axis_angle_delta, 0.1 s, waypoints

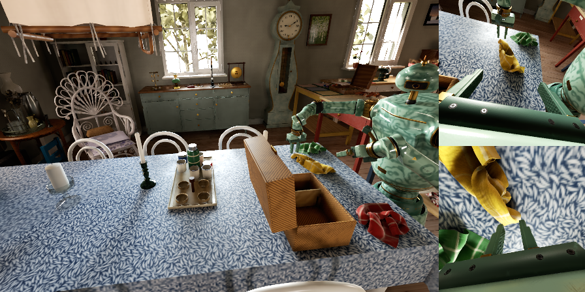R 593 -216 51, 0 0 -100, 99 16 0, 30. L 508 158 223, 1 -82 -57, -100 -1 -1, 110. Base. Camera 1156 922 683, -6 -90 -44, -100 9 -3

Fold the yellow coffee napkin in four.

right position: -0.2 0.0 -1.0; rotation: -0.01 0.03 1.00 3.5
left position: 0.0 0.0 0.0; rotation: -0.83 0.43 0.37 0.4
base: 0.0 0.0 0.0
